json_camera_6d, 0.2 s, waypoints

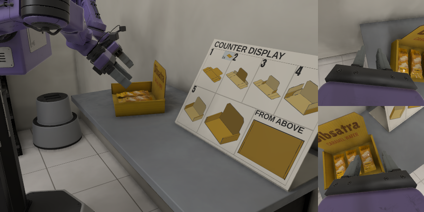R -112 -88 981, 71 64 29, 6 36 -93, 62. L -136 -194 1298, 65 66 38, 19 35 -92, 34. Base. Camera 386, 0 -94 -35
{"right": {"position": [-0.112, -0.088, 0.981], "rotation": [0.701, -0.679, -0.217, 0.059, 0.359, -0.932], "gripper": 0.062}, "left": {"position": [-0.136, -0.194, 1.298], "rotation": [0.737, -0.668, -0.105, 0.187, 0.351, -0.918], "gripper": 0.034}, "base": [0.000, 0.000, 0.000]}

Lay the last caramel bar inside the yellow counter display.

{"right": {"position": [-0.127, -0.096, 0.961], "rotation": [0.798, -0.578, -0.171, 0.058, 0.355, -0.933], "gripper": 0.062}, "left": {"position": [-0.136, -0.194, 1.298], "rotation": [0.737, -0.668, -0.105, 0.187, 0.351, -0.918], "gripper": 0.034}, "base": [0.000, 0.000, 0.000]}
